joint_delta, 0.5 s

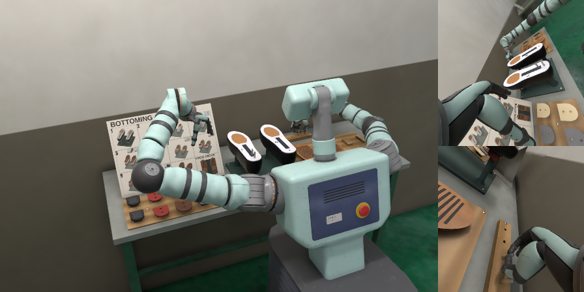R joints 81 56 -45 60 -104 85 107, 685 -257 24, 0 0 -100, 45 89 0, 0, tips 15 30 91, 16 46 92, 6 37 62. L joints 67 110 -18 114 -74 87 138, 435 285 249, 0 0 -100, -58 82 0, 81, tips 13 10 103, 18 -89 104, 3 -90 105. Torso joints 118. Base. Camera -710 601 913, 82 -27 -51, -33 -94 -4

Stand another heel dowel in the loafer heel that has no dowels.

R534520496523503540511501t501504497i501496497m500500495 L500501500500501499500500t500500500i500500500m500500500 B500500500
